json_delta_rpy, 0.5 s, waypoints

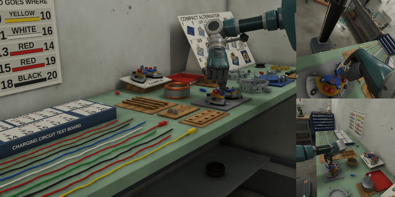R 465 -266 58, 0 1 -100, -60 80 1, 9, tips 15 30 124, 15 64 125, 7 44 74, -9 40 66, -21 39 59. Base. Camera -178 815 368, 66 -71 -27, -74 -67 -4

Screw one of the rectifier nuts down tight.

{"arm": {"position": {"x": -0.7, "y": -0.6, "z": -1.2}, "rotation": {"roll": -0.3, "pitch": 0.2, "yaw": 6.7}, "grip": 0.00, "thumb": {"thumb_x": 0.1, "thumb_y": 7.2, "thumb_z": 0.0}, "index": {"index_x": 0.0, "index_y": -7.2, "index_z": 0.1}, "middle": {"middle_x": 0.0, "middle_y": 0.4, "middle_z": -0.3}, "ring": {"ring_x": -0.1, "ring_y": 0.2, "ring_z": -0.5}, "little": {"little_x": 0.3, "little_y": -0.3, "little_z": -0.6}}, "base": {"forward": 0.1, "left": 0.0, "turn_left": 0.0}}
